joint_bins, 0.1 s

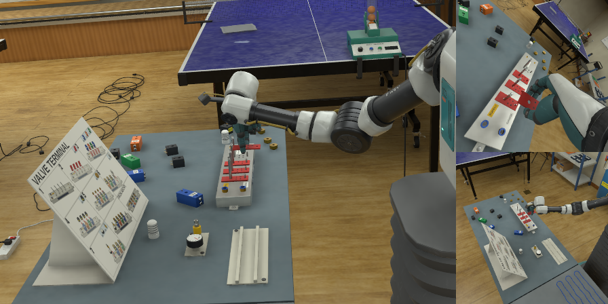R joints 36 38 62 -4 -89 70, 470 -639 137, 1 0 -100, 0 -100 0, 27, tips 15 27 124, 24 68 125, 6 68 125, -10 42 56, -22 41 51. Torso joints 372. Base. Camera 351 1082 795, 9 -93 -36, -99 -6 -9

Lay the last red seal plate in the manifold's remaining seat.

128 128 129 128 128 128 32 128 128 128 128 128 128 128 128 128 128 128 128 128 128 128 128 132 109 128
